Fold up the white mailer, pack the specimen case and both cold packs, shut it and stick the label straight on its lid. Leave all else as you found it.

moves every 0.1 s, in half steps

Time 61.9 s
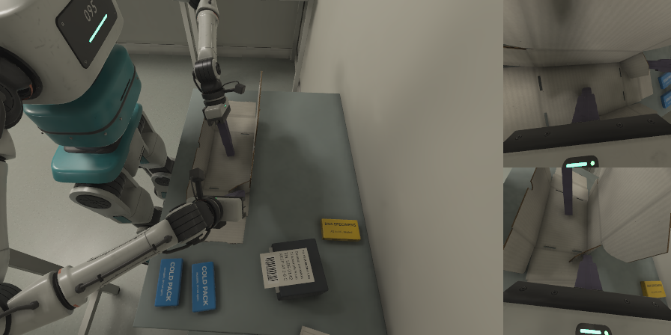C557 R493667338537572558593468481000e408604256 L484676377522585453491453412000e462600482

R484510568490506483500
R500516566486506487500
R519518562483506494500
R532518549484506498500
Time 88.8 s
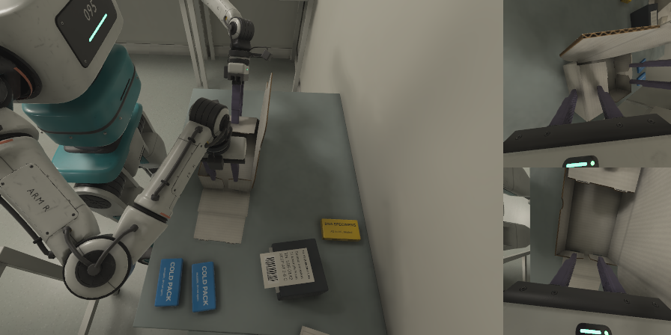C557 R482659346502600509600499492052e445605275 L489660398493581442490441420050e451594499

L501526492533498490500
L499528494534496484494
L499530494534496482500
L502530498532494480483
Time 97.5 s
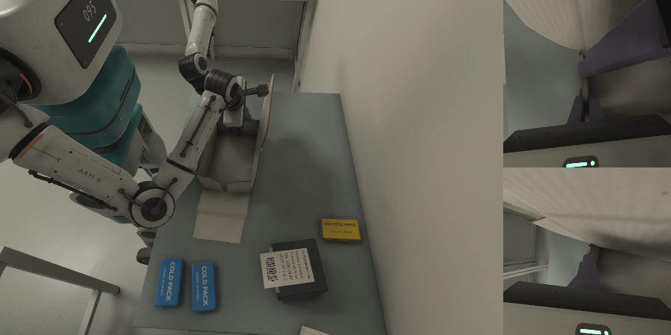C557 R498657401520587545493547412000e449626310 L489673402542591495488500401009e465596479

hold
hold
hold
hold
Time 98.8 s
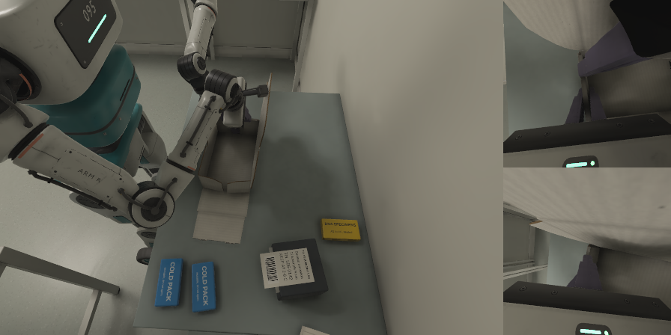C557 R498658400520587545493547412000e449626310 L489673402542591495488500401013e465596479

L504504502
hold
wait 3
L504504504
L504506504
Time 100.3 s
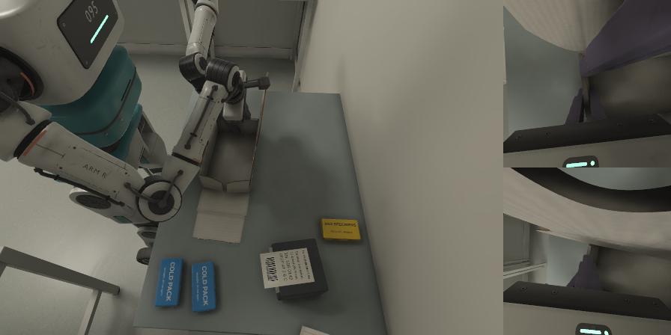C557 R498655400519590540492542410000e452623312 L490674403542591495488500401013e465597479

hold
hold
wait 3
R498502500
hold
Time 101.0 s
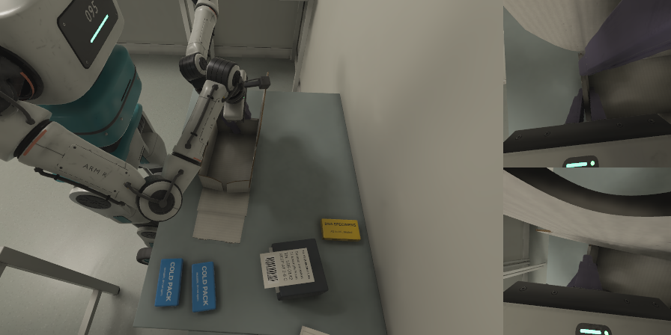C557 R498654400519590540492542410000e452623312 L490674403542591495488500401013e465596479

hold
hold
R489492475 L500500500500500500517
R476484446
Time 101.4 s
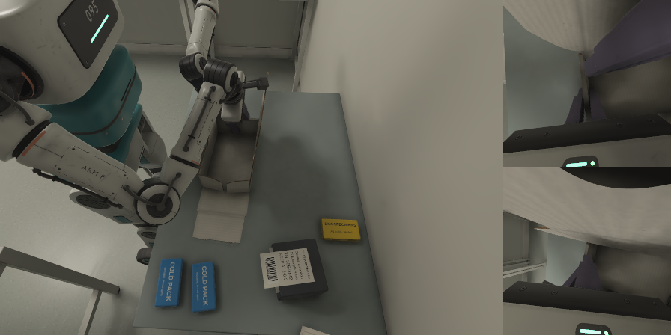C557 R496653396519590540492542409000e452623310 L490674403542591495488500401017e465596479

R466478415496500502500
R464480396491500505500 L498494500498500502500
R466488385487500508500 L486460502491502511500
R472498378483500508500 L474422501484504520500
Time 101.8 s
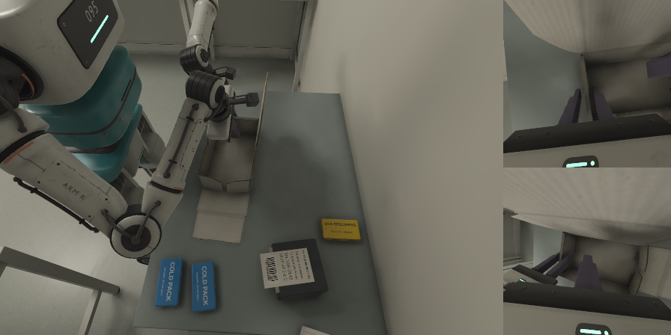C557 R489650373516593533490535407000e446622295 L488667403536593491487495401030e465594482

R473502376481500510500 L478404499483506524500
R474504378479500511500e473462423 L486410486483506524470
R476504378479498511500e471452421 L492452449482504516500
R477506376481500510500e464442418 L496502416483502508500
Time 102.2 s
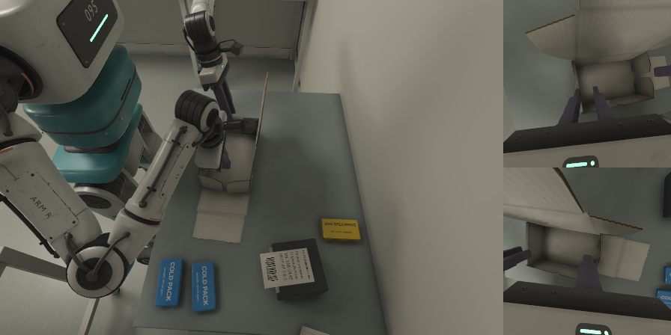C557 R484650350510597521489522403000e439614277 L485653398523595478485481403030e464585488

R480516378481500510500e457446424 L497538406484502504500
R482526379481500510500e453458439 L500556411484502502500
R482536383481500510500 L503570423484502502500
R485544387483500508500 L504576433484502502500
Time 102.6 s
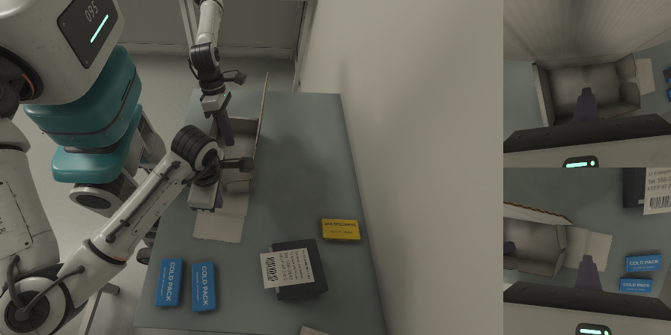C557 R479657320502600506488506401000e429604263 L485666377519592466484469406000e468595476

R487554391487500506500 L504566461
R486560399490500503500 L501554488496500498500
R490562431 L500544500
R496560466498500500500 L498536502
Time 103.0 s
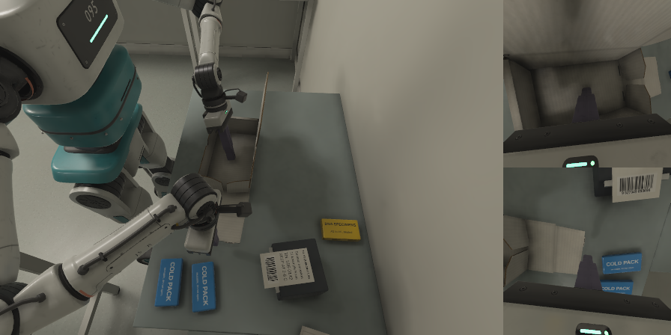C557 R477670302500600501488501401000e417599256 L485676373520591463484465408000e466602472

R501538488 L500524502500500500500
hold
R502502500
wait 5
R504500500
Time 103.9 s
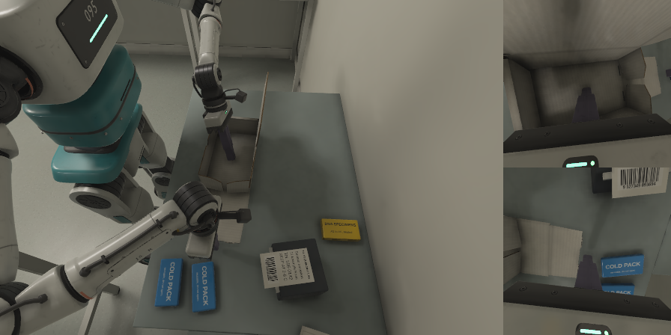C557 R476673301500600500488500401000e416600256 L485676373520590462484465408000e465603473

hold
hold
hold
R500516504
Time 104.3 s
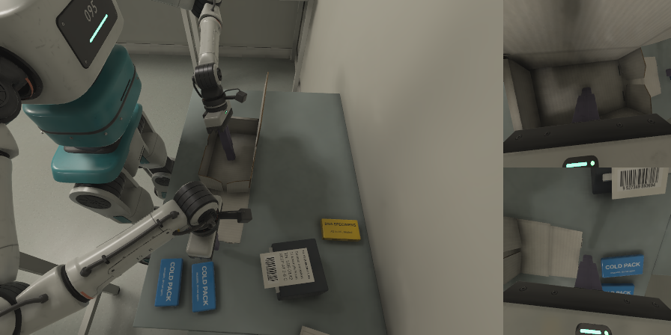C557 R477672301500600500488500401000e417600256 L485676373520590462484465408000e465603473

R499530508
R499526508500502502500
R503514506
R503506512500500500500
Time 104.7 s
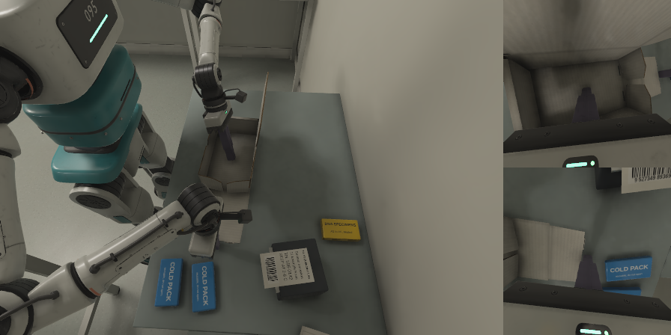C557 R477677303500600500487500401000e417602258 L485676373520590462484465408000e465603473

R504502516
R503496512
R503492512
R503486512 L500522502
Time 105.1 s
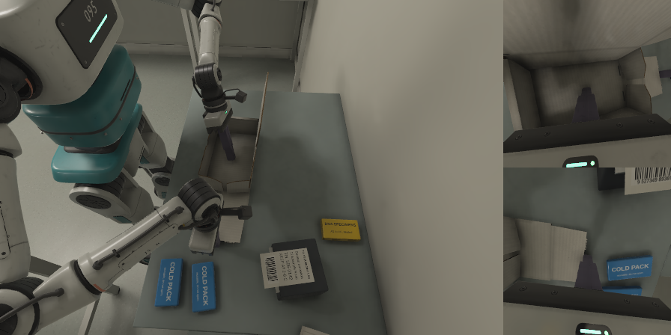C557 R477676304500600499487499401000e418603258 L485676373520590462484465408000e465603473

R504482514
R504478518
R504476520
R505474524
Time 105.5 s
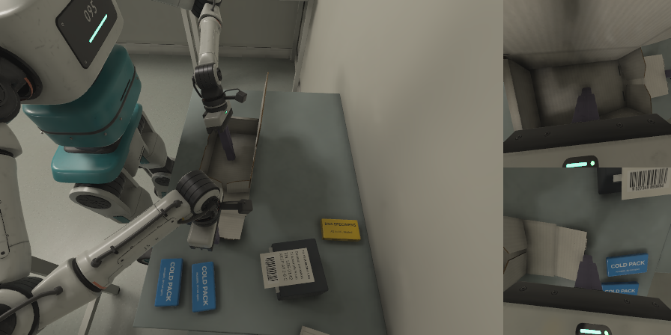C557 R477671305499600498487498401000e419602258 L485676373520590462484465408000e465603473

R505474526
R505474530
R506474536
R510476547
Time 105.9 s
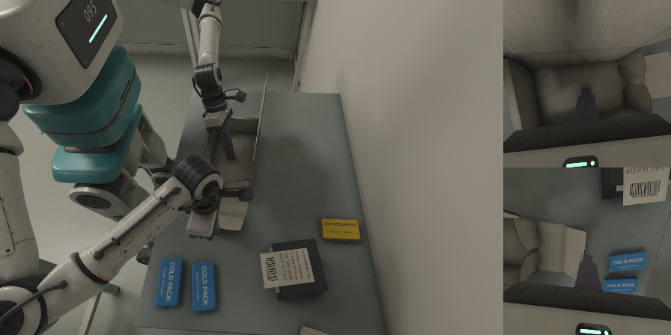C557 R477665308499600498487498401000e422602259 L485676373520590462484465408000e465603473

R511480559
R512494569
R512512571
R511524563
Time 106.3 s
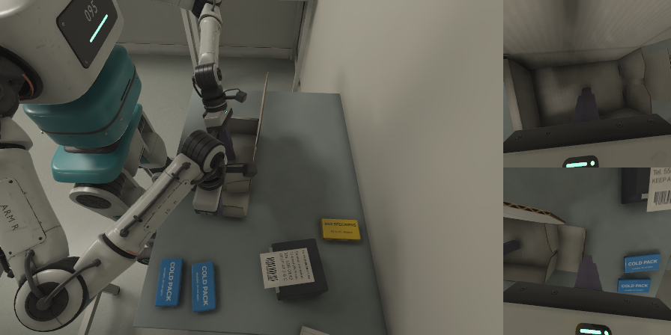C557 R479663323499600499487499401000e430608266 L485676373520590462484465408000e465603473

R508524549
R502530514
R497536476
R498544462
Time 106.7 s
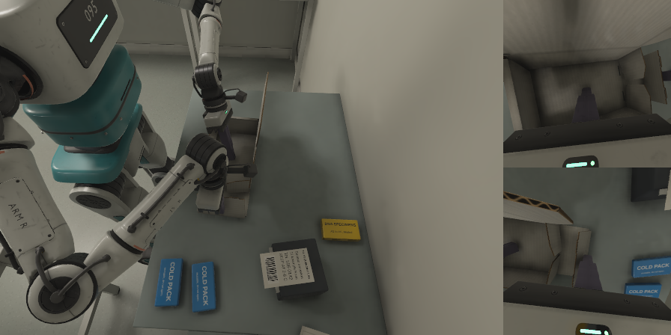C557 R479669323500600500487500401000e431611268 L485676373520590462484465408000e465603473

R498546468
R498532486
R502514502
R505506509
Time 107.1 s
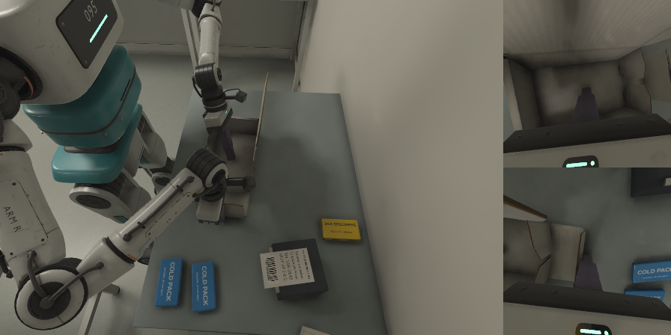C557 R479675321500600500487500401000e427611267 L485676373520590462484465408000e465603473

R503502512
R503496508
R503488506
R503476508508500499500
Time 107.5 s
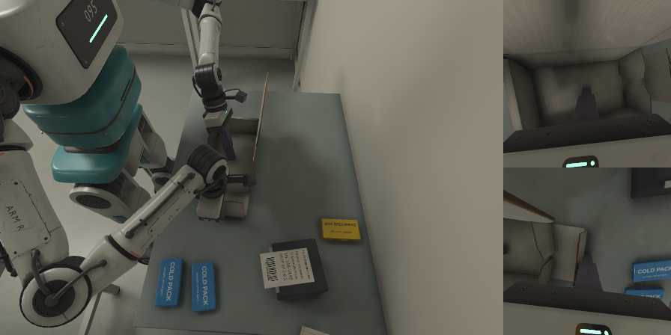C557 R479673322500600500487500401000e428611267 L485676373520590462484465408000e465603473

R503466512518500498500
R505460522530500497500
R505458528540500495500
R506460534544498495500
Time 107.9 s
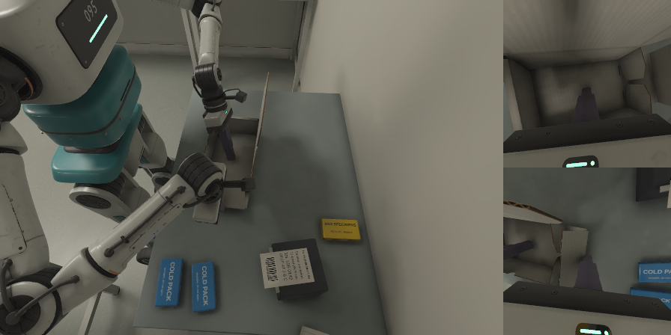C557 R479666325502598519487519403000e423607262 L485676373520590462484465408000e465603473

R506466538542498495500
R507474539540500495500
R506480538538502494500
R506488532536500496500
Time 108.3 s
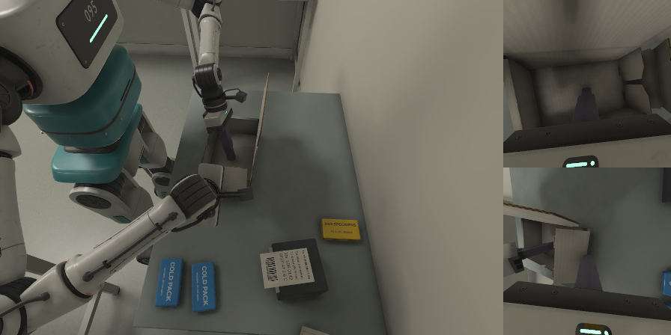C557 R481659334507586550489550414000e415605258 L485676373520590462484465408000e465603473

R505494524534500496500
R504496520528500497500
R504498516522500497500
R503500510514500498500
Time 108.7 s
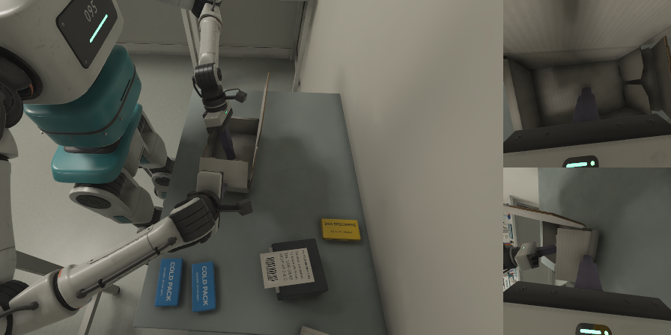C557 R481658338508575566490566426000e410605257 L485676373520590462484465408000e465603473

hold
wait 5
R500504502
hold
hold
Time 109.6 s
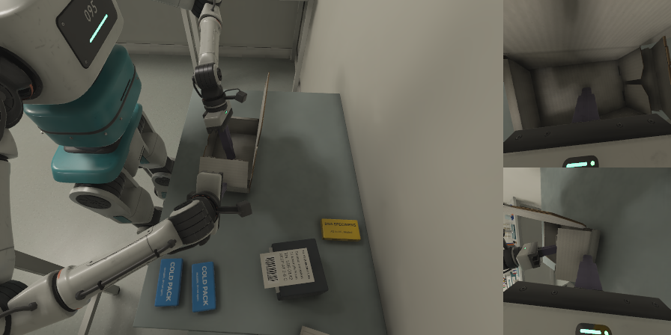C557 R481658338509574567491567426000e410605257 L485676373520590462484465408000e465603473

hold
R500504500500500502540
R500504500500500502540
R500504500500500500540
R502504500500500500540
R502502500500500500522
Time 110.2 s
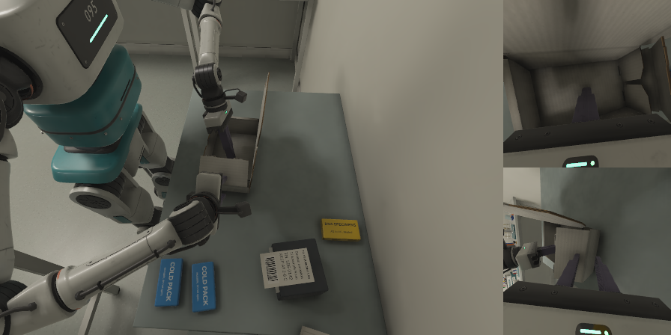C557 R481658338509574567490567427046e409605257 L485676373520590462484465408000e465603473

hold
R503498510
R505494530
R507496543498500500500
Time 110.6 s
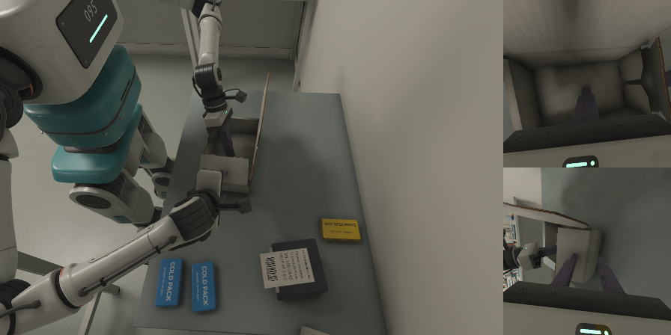C557 R481657341509574567490567427050e411607258 L485676373520590462484465408000e465603473

R508504547496500500500
R507512539490500503500
R505518526482500504500
R504522516472500501500
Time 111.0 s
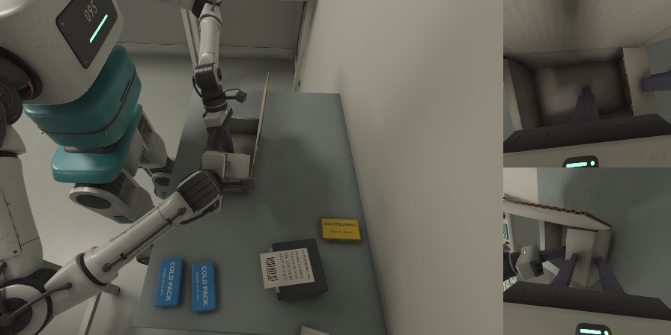C557 R482659349507579560489561421050e418612263 L485676373520590462484465408000e465603473

R501526508465502496500
R501530508465504492494
R501532508465504490500
R501532506464504488483
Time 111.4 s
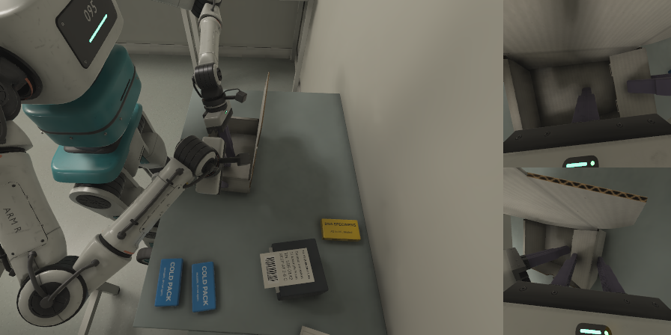C557 R482664350513593536490537408049e427614269 L485676373520590462484465408000e465603473

R502532502466504488500
R501532510472504485490
R500532504474504483487
R498530504480504482490
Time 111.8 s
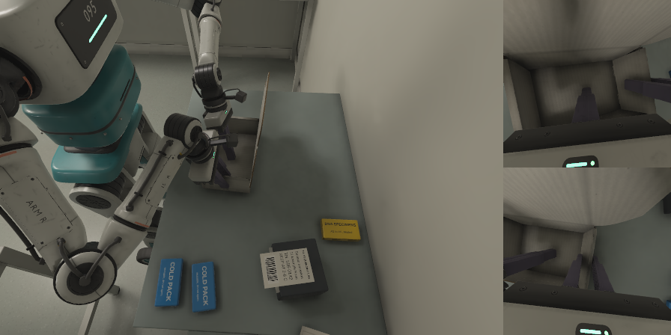C557 R482667348524596511489514402024e433618276 L485676373520590462484465408000e465603473

R498534500482504482490
R498532498488502483490
R498528496492500485500
R498524498495500491496 L500508498
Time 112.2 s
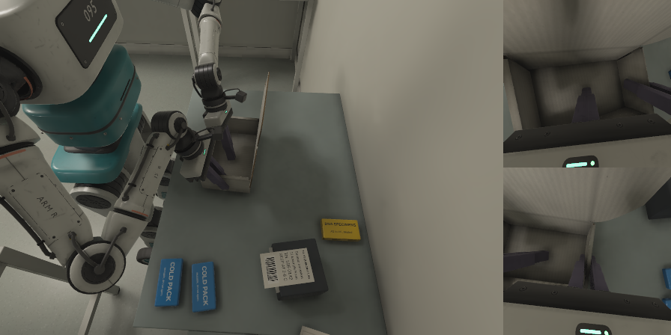C557 R482671346541591495487500401012e432622279 L485676373520590462484465408000e465603473

R498520498500500498500 L503486494500500502500
R496516500 L508454481498502504500
L514422466495502509500
L519412454495502511500
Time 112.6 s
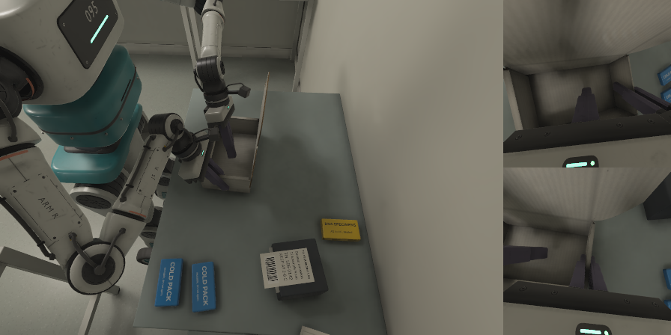C557 R482671346543590495487500401009e431622279 L487666369516591461484463408000e468598470

L523418441493502511500
R496512500 L523438425495502511500
L516464412497502506500
L507494419496502502500
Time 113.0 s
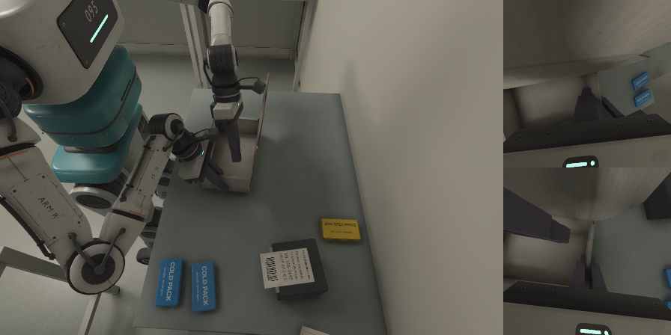C557 R482672346543590495487500401009e431622279 L491653353509590458486459410000e474592456

L504522445498500500500
L503528473
L501516490
hold
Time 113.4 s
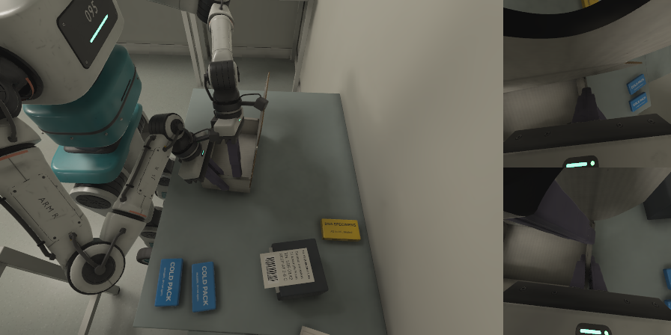C557 R482672346542590495487500401009e431622279 L491656345509590457486459410000e474594449

hold
hold
hold
hold
L498498500
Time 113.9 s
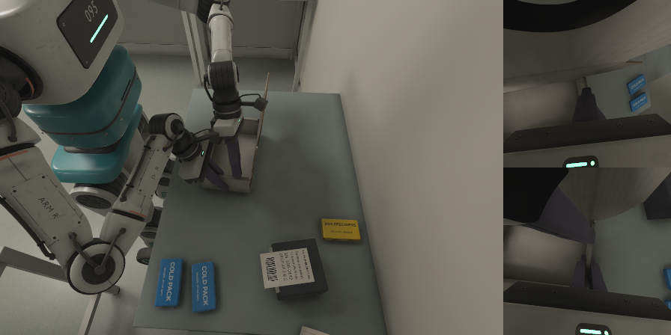C557 R482672346542590495487500401009e431622279 L491656345509590457486458410000e474594449

hold
hold
hold
L500514500
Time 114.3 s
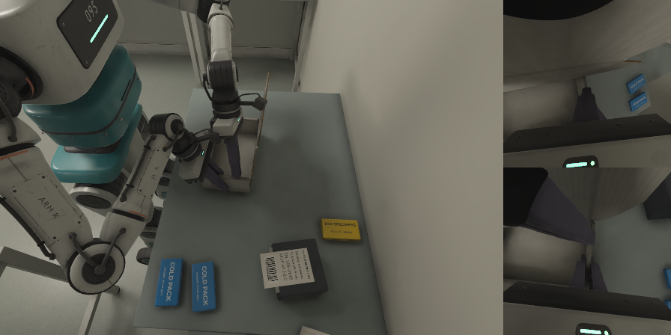C557 R482672346542590495487500401009e431622279 L491656345509590457486458410000e474594449

L500524502
L500528504
L501538508
L501548510
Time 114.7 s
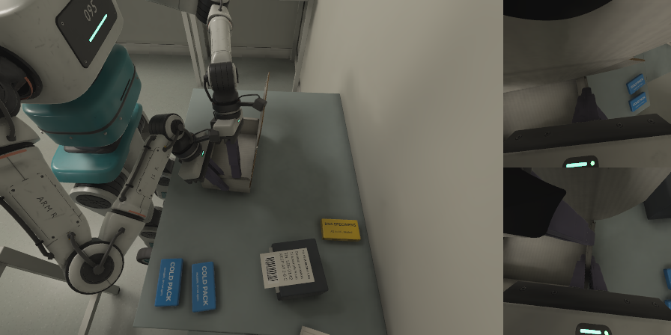C557 R482672346542591495487500401010e431622279 L491658346509589455485456411000e474595450

L501556512
L501554512
hold
hold
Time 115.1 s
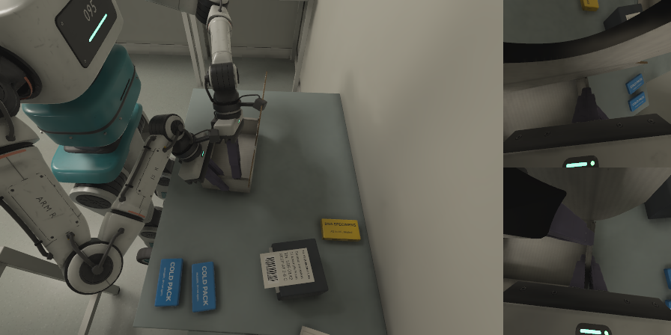C557 R482672346542591495487500401009e430622279 L491658346509588453485454412000e473596451

R498506500500500502503
hold
hold
hold
hold
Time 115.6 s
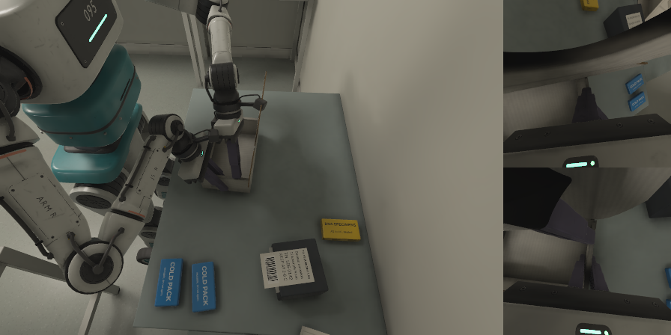C557 R482673346542591495487500401013e430623279 L491658346509588453485454412000e473596452

hold
hold
hold
R505504495
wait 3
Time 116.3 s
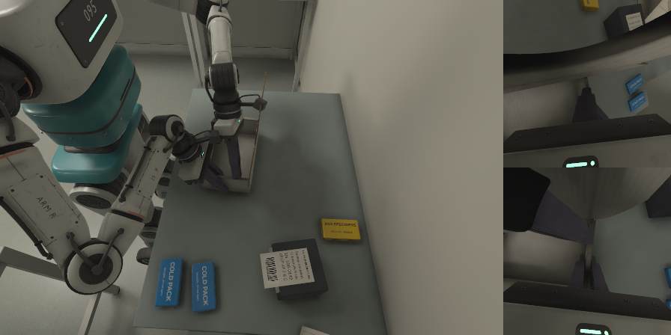C557 R482673346542591495487500401013e430622279 L491658346509588453485454412000e473596451

R504502498500500500518 L502512504
L501476506
L497450543
R498492500 L492442586
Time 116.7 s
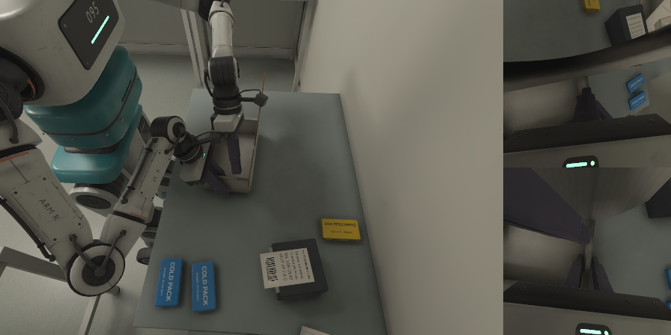C557 R483673345542591495487500401031e430623278 L491653349509590457486458410000e474592454

R492464503 L495460593
R490434501 L497476581
R488420501 L495488591504500502500
R486420500500500500540e533482508 L493494614508500503500
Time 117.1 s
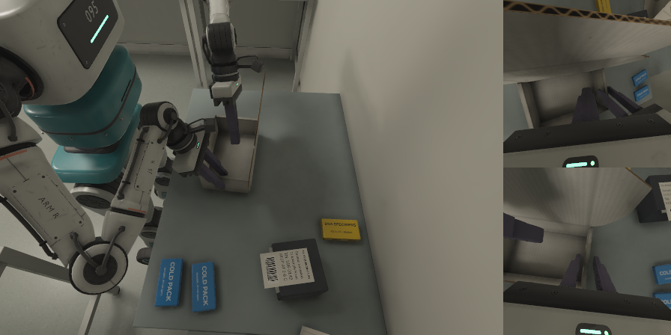C557 R480660345542591495487501401031e434621279 L490647370509590458486459410000e471588473

R484436482498500500540e520470486 L493498626510502503500
R483458458498498504540e501452456 L493500628510502503500
R473480425498492516540e469434421 L493502626510500503500
R462492400497484529537e437420405 L493502626508500503500
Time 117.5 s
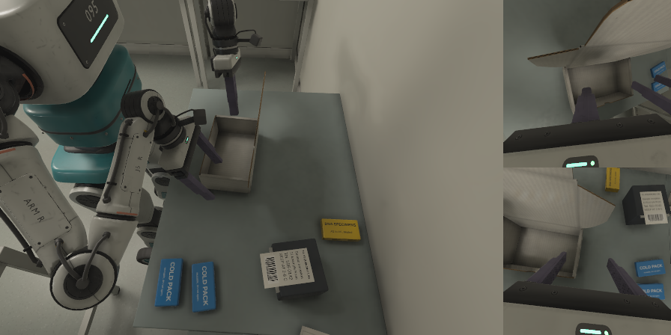C557 R476650336537593495490499400110e433610270 L488646398508593464486465407000e460584494

R461498390498480536500e419410407 L495500625508500503500
R467500387498478538500 L494500622508500503500
R480500384500478538500 L494502601
R494502382502480536500 L494502573
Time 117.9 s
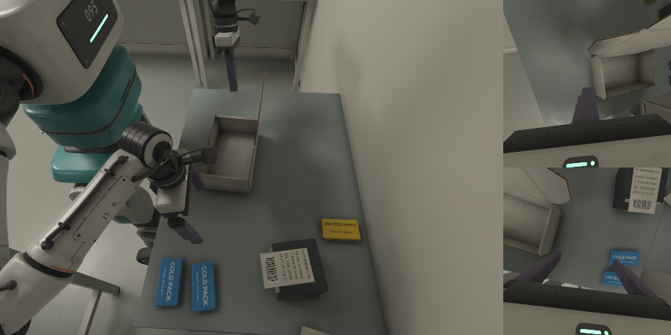C557 R469650311511599499507498400128e416591253 L486646423506594468487469406000e444580509

R504502381501488524500 L498502538
R508506382499494510500 L501502512
R511526390
R509548406 L500500500
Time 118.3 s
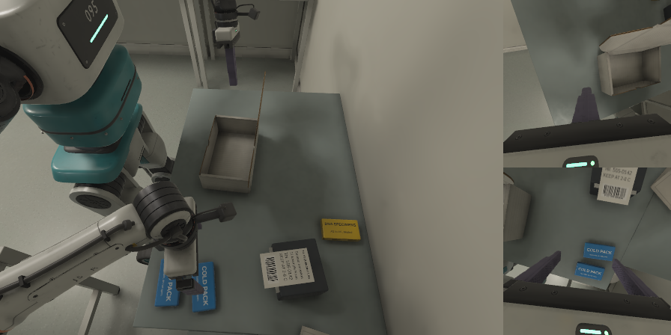C557 R471652286500600500513500401128e406579249 L486646428506595468487469406000e440580512

R505562441
R503560473
R501538492
R500514498500500500500
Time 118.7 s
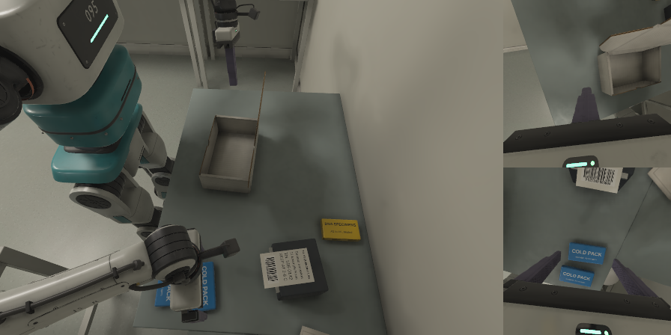C557 R472663277500600500513500401128e404580248 L486646428506595468487469406000e440580512

R500502500
hold
hold
hold
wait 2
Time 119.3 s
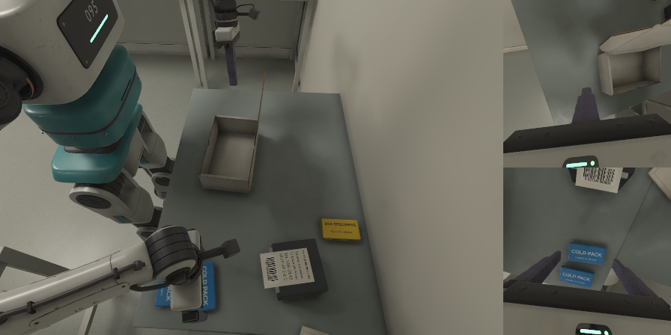C557 R472663277500600500513500401128e404580249 L486646428506595468487469406000e440580512

R498498502
R496496504
R498498502
hold
hold
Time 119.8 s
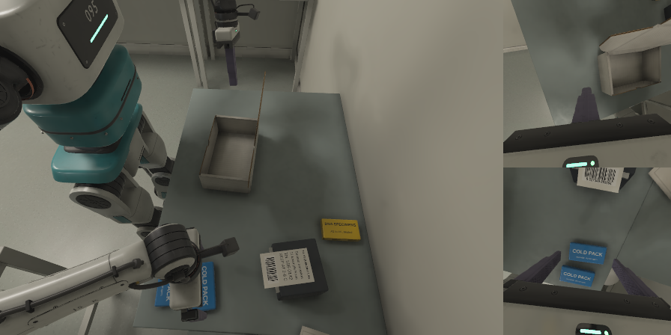C557 R471663278500600500513500401128e404580248 L486646428506595468487469406000e440580512

R500504500
R500524500
R500548500
R500558500
